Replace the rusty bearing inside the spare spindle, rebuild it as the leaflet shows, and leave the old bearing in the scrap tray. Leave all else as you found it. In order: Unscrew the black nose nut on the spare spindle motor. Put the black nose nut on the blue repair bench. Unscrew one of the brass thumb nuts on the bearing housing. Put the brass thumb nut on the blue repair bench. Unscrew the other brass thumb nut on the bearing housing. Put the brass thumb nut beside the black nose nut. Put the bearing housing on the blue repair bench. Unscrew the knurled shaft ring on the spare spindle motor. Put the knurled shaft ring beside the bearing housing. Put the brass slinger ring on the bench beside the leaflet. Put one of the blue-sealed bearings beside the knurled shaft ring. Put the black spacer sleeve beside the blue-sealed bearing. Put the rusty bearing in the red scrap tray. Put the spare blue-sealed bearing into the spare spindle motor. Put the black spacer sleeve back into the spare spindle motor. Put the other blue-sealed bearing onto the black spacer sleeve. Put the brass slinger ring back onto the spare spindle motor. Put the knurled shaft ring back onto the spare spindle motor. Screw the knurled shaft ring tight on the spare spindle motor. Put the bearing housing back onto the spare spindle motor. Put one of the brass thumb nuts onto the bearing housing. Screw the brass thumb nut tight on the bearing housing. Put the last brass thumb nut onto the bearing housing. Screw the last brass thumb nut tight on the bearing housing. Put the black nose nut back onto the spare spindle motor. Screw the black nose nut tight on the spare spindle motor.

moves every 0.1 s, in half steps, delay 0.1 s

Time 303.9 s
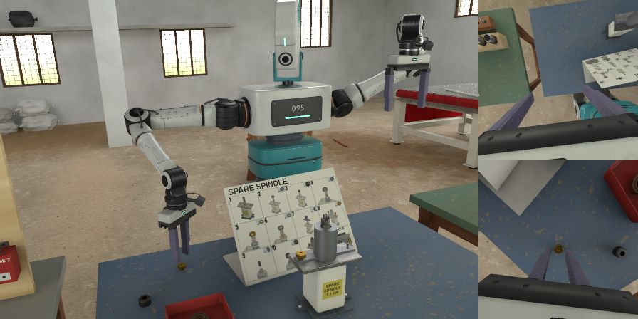C517 R450663519500600500451500413038e411561573 L639557568500600500406500466128e669523627

R500498500500500500500
R500500500
hold
R500506500
R499518498
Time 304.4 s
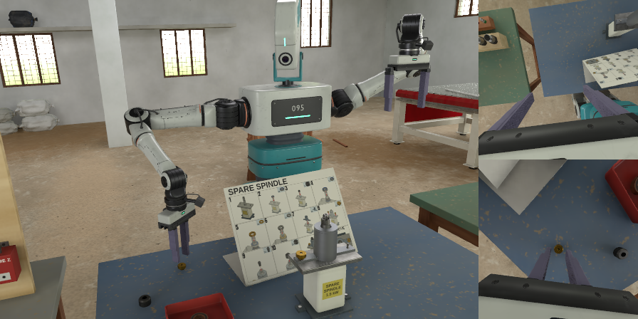C517 R450663519500600500451500413038e411561573 L639557568500600500406500466128e669523627

R499530498
R499536498
R500534500
R500526500
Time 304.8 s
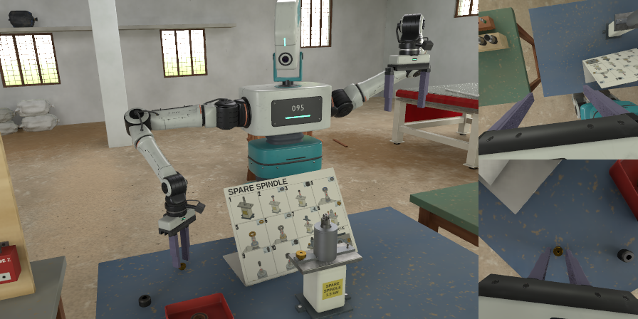C517 R449669518500600500451500413038e413561569 L639557568500600500406500466128e669523627

R501516502
R500506500
R498500501500500500462
hold
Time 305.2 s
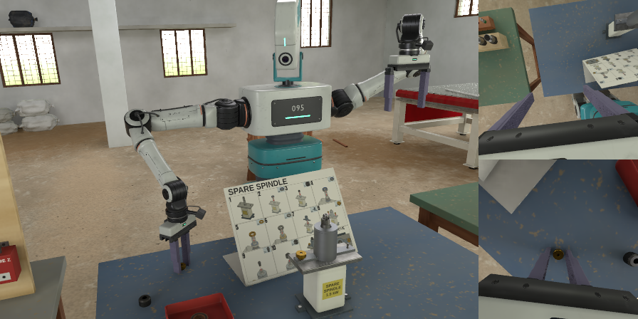C517 R450672518500600500451500413038e413561567 L639557568500600500406500466128e669523627

R500500500
hold
hold
hold
